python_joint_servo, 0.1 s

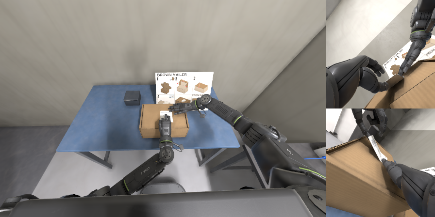R joints 47 35 -63 65 109 -52 -76, 557 -138 103, 5 22 -97, 21 95 23, 25, tips 46 87 62, 22 121 81, 3 128 84, -14 121 83, -33 104 71. L joints 3 6 -57 97 -86 -56 88, 468 -38 178, 84 -1 -54, -54 0 -84, 24, tips 12 -21 105, 19 -57 105, 5 -57 105, -8 -34 55, -18 -33 50. Torso joints 849. Base. Head -2 51. Camera 128 -4 714, 62 -2 -78, -4 -100 0
right.servo_j([0.827, 0.615, -1.093, 1.130, 1.909, -0.911, -1.331])
right.gripper.move(0.025)
right.move_thumb(0.046, 0.087, 0.062)
right.move_index(0.022, 0.121, 0.081)
right.move_middle(0.003, 0.128, 0.084)
right.move_ring(-0.014, 0.121, 0.083)
right.move_little(-0.033, 0.104, 0.071)
left.servo_j([0.059, 0.109, -0.987, 1.695, -1.504, -0.985, 1.543])
left.gripper.move(0.024)
left.move_thumb(0.012, -0.021, 0.105)
left.move_index(0.019, -0.057, 0.105)
left.move_middle(0.005, -0.057, 0.105)
left.move_ring(-0.008, -0.034, 0.055)
left.move_little(-0.018, -0.033, 0.050)
torso.move(0.849)
base.move(0.000, 0.000, 0.000)
head.move(-0.036, 0.895)

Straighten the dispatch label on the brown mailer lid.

right.servo_j([0.829, 0.644, -1.095, 1.195, 1.887, -0.889, -1.295])
right.gripper.move(0.022)
right.move_thumb(0.047, 0.087, 0.063)
right.move_middle(0.002, 0.125, 0.088)
right.move_ring(-0.014, 0.121, 0.082)
right.move_little(-0.033, 0.104, 0.070)
left.servo_j([0.059, 0.108, -0.984, 1.697, -1.497, -0.983, 1.536])
left.gripper.move(0.023)
left.move_thumb(0.012, -0.020, 0.104)
left.move_little(-0.018, -0.033, 0.049)
head.move(-0.034, 0.894)
